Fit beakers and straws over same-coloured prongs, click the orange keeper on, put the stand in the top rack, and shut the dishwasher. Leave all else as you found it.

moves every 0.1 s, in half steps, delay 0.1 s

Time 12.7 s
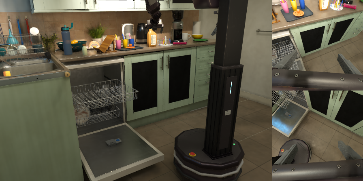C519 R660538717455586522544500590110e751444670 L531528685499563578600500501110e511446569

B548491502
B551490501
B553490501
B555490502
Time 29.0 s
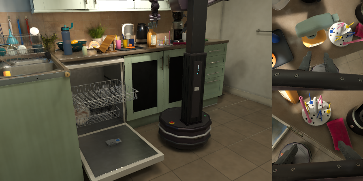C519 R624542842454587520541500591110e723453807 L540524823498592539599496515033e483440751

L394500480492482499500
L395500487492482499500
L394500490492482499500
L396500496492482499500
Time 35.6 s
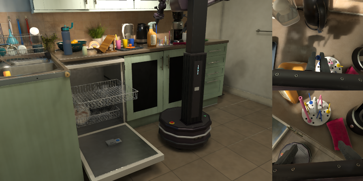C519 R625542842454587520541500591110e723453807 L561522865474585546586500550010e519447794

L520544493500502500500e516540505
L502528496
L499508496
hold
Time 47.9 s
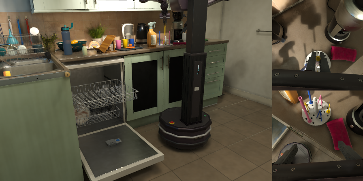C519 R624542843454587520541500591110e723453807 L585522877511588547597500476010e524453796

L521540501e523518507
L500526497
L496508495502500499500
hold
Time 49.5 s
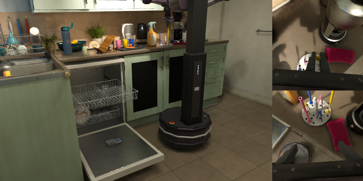C519 R625542842454587520541500591110e723453807 L590531878512588546596500474010e526457796

L498524497
L499538496
L499552496
L499554496
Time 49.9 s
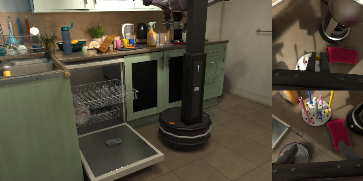C519 R624542842454587520541500591110e723453807 L590539878512588546596500474010e527461796

L499548496500500500522
L499528496
hold
L498498497
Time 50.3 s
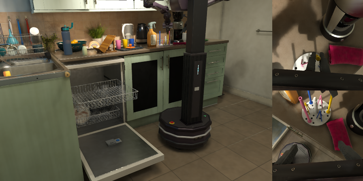C519 R624542843454587520541500591110e723453807 L590546878512588546596500474013e529465795

hold
hold
hold
hold
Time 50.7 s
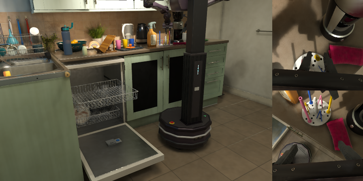C519 R624542842454587520541500591110e723453807 L590546878512588546596500474032e529465795

hold
hold
hold
hold
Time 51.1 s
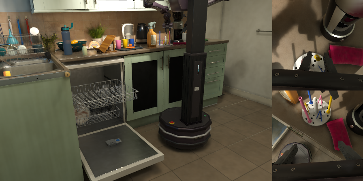C519 R624542843454587520541500591110e723453807 L590546878512588546596500474032e529465795

hold
L499470498
L498440497e495468506
L492416496e486456505
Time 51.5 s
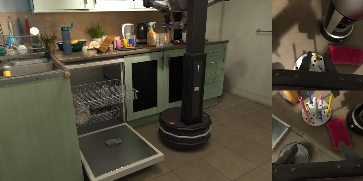C519 R624542843454587520541500591110e723453807 L590540878512588546596500474032e527461796

L482408493499498498500e480460500
L447426487499494498500e460468488
L414452480500492500500e438478472
L397468478500492500500e435484464
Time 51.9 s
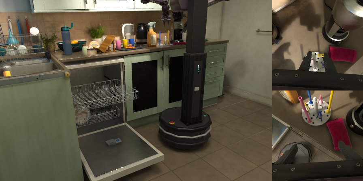C519 R625542842454586520541500591110e723453807 L579524876511588547597500477032e517454792

L395474477498492501500e437484460
L396478476498492501500e443488458
L399482474499492498538e444490453
L399486474499490498500
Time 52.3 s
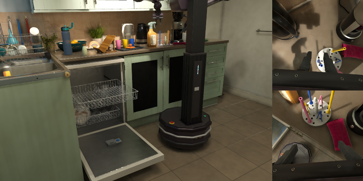C519 R624542843454587520541500591110e723453807 L553519871508588547599499485032e503451782

L397490471500490500500
L396498466498492501500
L396504466498492501500
L399508464500490500500e465500444
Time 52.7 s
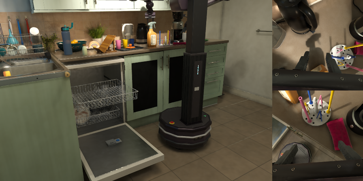C519 R624542842454587520541500591110e723453807 L533519865505589546600500490059e492451769

L403514458500490500500e467500440
L406522453500492500500e471498442
L408526449500492500500e475504441
L415530444498490501500e478508439
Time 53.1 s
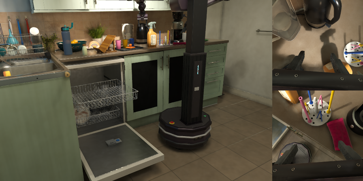C519 R624542842454587520541500591110e723454807 L511523856502589546600499497070e485451754

L418536439498490501500
L421542437500492500500
L427544437500492500500
L432550441500492500500
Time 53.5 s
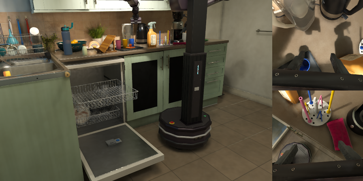C519 R624542842454587520541500591110e723453807 L493533842498589546600500504070e481452739

L440556448500492500500
L463558465
L485554484
L498532497
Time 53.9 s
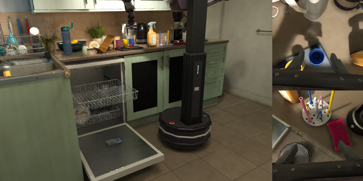C519 R624542842454587520541500591110e723453807 L484545834497589545600500508070e481455733

hold
L503498498500498500500
hold
hold
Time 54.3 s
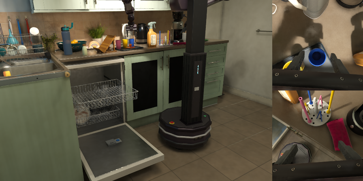C519 R624542842454587520541500591110e723453807 L484547834496589545600500509070e481455734

L500512497
L502530499
L502540499e503508520
L502542499
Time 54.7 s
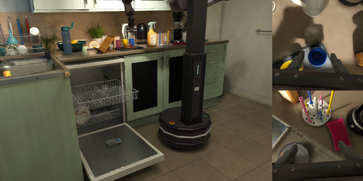C519 R624542842454587520541500591110e723453807 L484553834497589545600500509070e481457735

L502536499
L502532496
L503516498
hold
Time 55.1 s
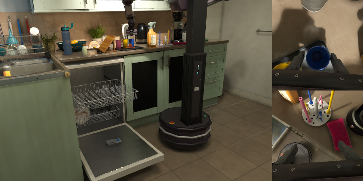C519 R624542842454587520541500591110e723453807 L485560834497589545600499509070e482459738

hold
L502498499500500500483
hold
hold
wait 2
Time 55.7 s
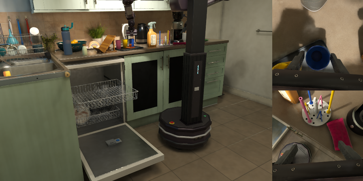C519 R624542842454587520541500591110e723453807 L484560834497589545600499509057e482459738

hold
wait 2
L500498497501500502497
R500498497 L500494497501500502497
R493492498499496506500 L500472497
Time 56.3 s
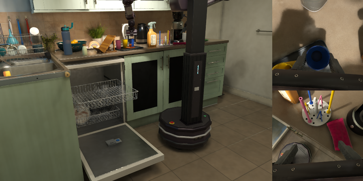C519 R624542842454587520541500591110e723453807 L484560834496589545600500508055e482459737

R484482499498494514500 L505444496500500497500
R480474500497490520500 L519422485503500490500
R474470499498488524500 L534416472508500484500
R472466499498488527500 L548432461512500476500
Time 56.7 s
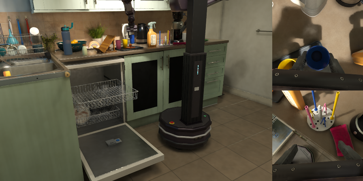C519 R619537843441580515534507594110e724452805 L488544832502588548599493509055e480454728

R472466499496486528500 L560452454514500469500
R470466500496486528500 L564462451514502466500
R468466501498486527500 L563466454516502468500
R468466501498486527500 L565466460516500468500
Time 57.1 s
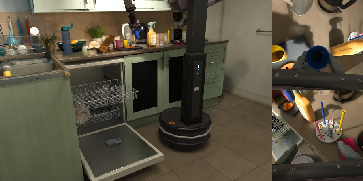C519 R612529843425566506521515597110e725452805 L502535821522579557595469506055e481449713

R471466502497486525460 L566462465516500465500
R473466501495486526460 L569460472516500465500
R473464498496488528460 L571458478516500468500
R473464501498488527500 L573456487516500468500
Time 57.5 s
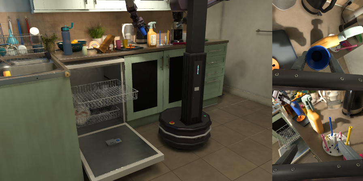C519 R605522843413549496507521597110e723454806 L517526815541563566584445501055e484444703

R473464501498486527500 L575456493516500468500
R474464499496486528468 L574454501516502468500
R474464499495486526500 L572454508514502466500
R474464499497486525500 L571456517516500465500
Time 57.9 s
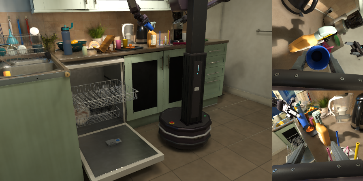C519 R599514844406530485492524597068e720457810 L533516815555543572567426493055e484444702

R474464499498488527500 L568458523517500467500
R474464499496488528500 L566458530516500468500
R474464499496486528500 L564458537516500468500
R476466498498486527500 L562460541516500468500e489540564
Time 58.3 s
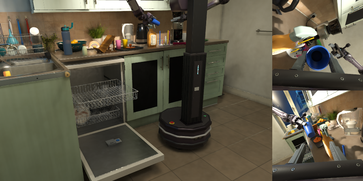C519 R593505844404507473475522594063e715462814 L549506824563516576543412482055e482450710

R477464500497486525500e470524523 L560460542516500468500
R477464500497486525500e467524523 L558458546516500468500
R479466499497488525500e466528518 L557464542516500468500
R483472498496490521500 L547468535512500473500
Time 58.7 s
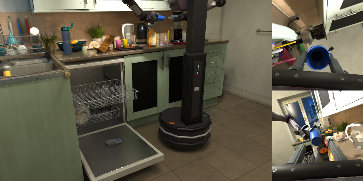C519 R588498845407490464463519591063e709468818 L561499833564494576523407473055e482460726

R489480499498494514500 L535474523508500481500
R495488496499498508500 L517486509506498491500
L507494500
L502498496502500499500
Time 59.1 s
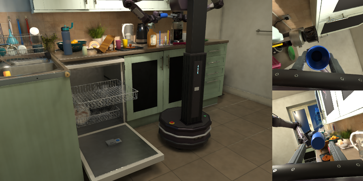C519 R586496845409483462459518589063e706471819 L565495837563485576515406469055e483465732

hold
L499500498
hold
hold
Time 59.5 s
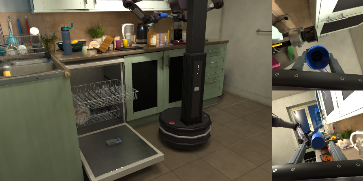C519 R586496845409483462459518590063e706471819 L565496837563484576514406469055e483465732

R483498488
R463498478501498502500
R456498476
R460500480
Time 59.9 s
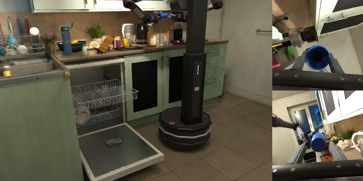C519 R580496842410482461458517589063e703473821 L565495837563484576514406469055e483465732

R477498487
R495498494498500501500
hold
R503500498500500500481
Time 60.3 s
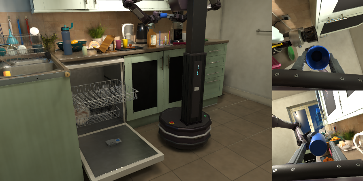C519 R577496840410481461458517589063e701474822 L565495837563484576514406469055e483465732

hold
R502498499
hold
hold
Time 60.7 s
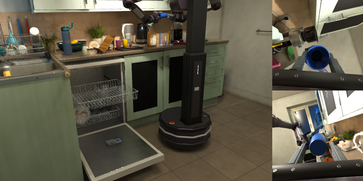C519 R577496840410482461458517589048e701474822 L565496837563484576514406469055e483465732

hold
hold
hold
L500498497500500500515
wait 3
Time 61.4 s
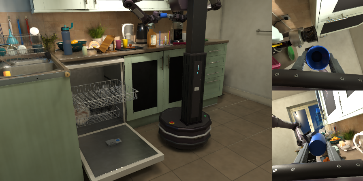C519 R577496840410482461458517589046e701474822 L565495837563484576514406469061e483465732

hold
hold
R512500503 L488500491
R533500513502500499500 L464500480
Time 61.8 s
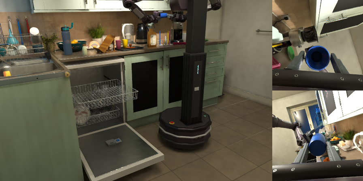C519 R578496841410482461458517589046e702474821 L564496836563484576514406469070e483465731

R538502516504500492500 L443506465498500507500
R527508515510500480500 L434516450492500516500
R514512512514500472500 L435526444488500524500
R506514511514500469500 L442536444486500531500
